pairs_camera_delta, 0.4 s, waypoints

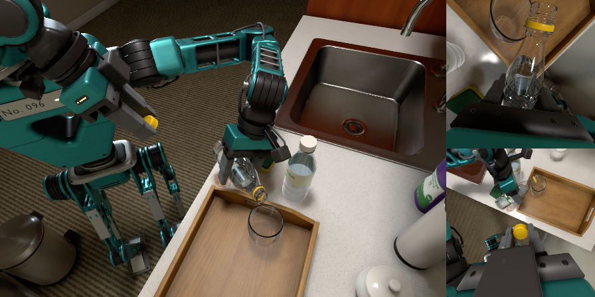R -125 -42 435, 49 50 71, 14 76 -63, 30. L 30 62 601, -23 79 57, -92 1 -38, 56. Camera 616, -6 -62 -78

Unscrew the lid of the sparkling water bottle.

R: position x=+0 y=+0 z=+0 grip=-30 | L: position x=-1 y=+1 z=+5 rotation rx=+1.9 ry=-1.8 rz=-1.3 grip=-4
